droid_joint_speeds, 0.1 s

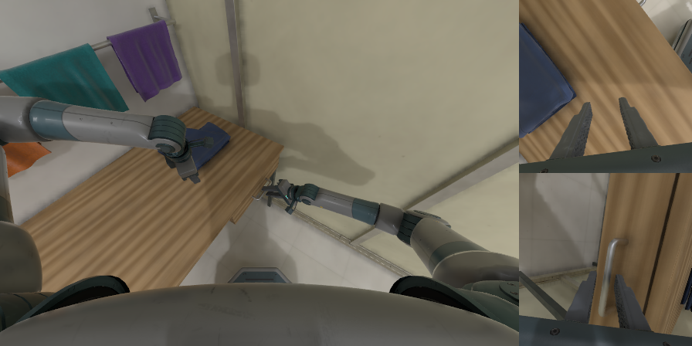R joints 33 36 -75 95 -143 25 -83, 566 -35 700, 42 64 -64, 35 54 77, 30. L joints 93 48 -109 133 65 -83 25, 498 245 951, 23 11 -97, -87 -42 -26, 45. Torso joints 767. Base. Head 0 54. Camera 128 1 1482, 58 0 -82, 0 -100 0

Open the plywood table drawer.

[0.04, -0.13, -0.05, -0.19, 0.04, -0.07, -0.05, 0.77, 0.00, 0.00, 0.00, 0.00, 0.00, 0.00, 0.00, 0.65, 0.000, 0.000, 0.000, 0.00, 0.00, 0.00]
